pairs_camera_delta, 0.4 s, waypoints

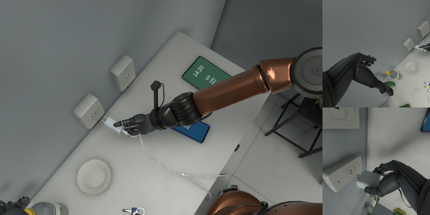R -124 57 757, -98 18 -10, -4 30 95, 38, tips 12 10 105, 20 61 106, 6 61 106, -9 36 47. L -147 156 334, -1 36 93, 81 55 -20, 81, tips 13 10 103, 18 -89 104, 3 -89 105, -11 -90 102. Camera 865, 1 -36 -93

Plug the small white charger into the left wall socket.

R: position x=-10 y=+7 z=-3 rotation rx=-5.4 ry=+2.8 rz=+3.5 grip=-14 thumb thumb_x=+4 thumb_y=+40 thumb_z=-14 index index_x=-2 index_y=-22 index_z=-7 middle middle_x=-1 middle_y=-21 middle_z=-8 ring ring_x=+0 ring_y=+0 ring_z=+0 | L: position x=+0 y=+0 z=+0
